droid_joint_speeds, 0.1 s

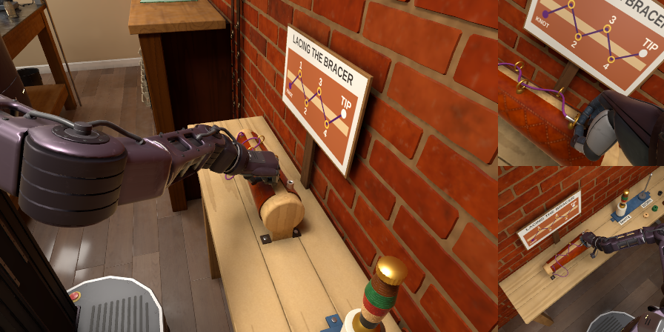R joints 83 47 -110 102 20 -43 98, 584 -144 117, 24 18 -95, 97 0 25, 0, tips 15 29 89, 16 43 90, 5 36 59, -8 34 52, -17 33 48. Torso joints 748. Base. Camera 399 -661 568, 22 77 -60, 96 -27 1

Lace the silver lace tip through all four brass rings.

[0.61, -0.08, -0.68, -0.32, 0.85, 0.79, -0.74, 1.00, 0.000, 0.000, 0.000, 0.000, 0.000, 0.000, 0.000, 0.001, -0.014, 0.000, 0.000, -0.014, 0.000, 0.000, 0.000, -0.006, 0.000, 0.000, 0.00]
